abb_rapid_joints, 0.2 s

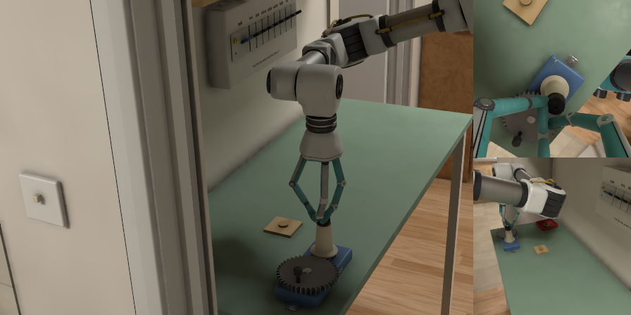R joints 68 26 -78 98 -110 95 92, 454 0 120, 0 -1 -100, -93 38 -1, 20, tips 0 -12 197, -22 8 185, -6 -12 192. Torso joints 481. Base. Camera 562 1262 844, 4 -91 -42, -100 -2 -6
MoveAbsJ [68.4,25.7,-77.9,98.3,-109.7,95.2,91.8], vmax, fine, tool0;
g_MoveTo 19.6;
Set_thumb [0.0,-11.7,197.0];
Set_index [-22.3,8.2,184.9];
Set_middle [-5.9,-11.7,191.8];
Set_torso [480.8];
Set_base [0.0,0.0,0.0];

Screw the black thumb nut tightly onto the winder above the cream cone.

MoveAbsJ [68.3,26.0,-77.9,99.1,-109.4,95.4,92.2], vmax, fine, tool0;
g_MoveTo 15.5;
Set_thumb [0.0,3.3,192.0];
Set_index [-18.3,-0.8,185.9];
Set_middle [4.1,-13.7,188.8];
Set_base [0.1,-0.3,0.0];
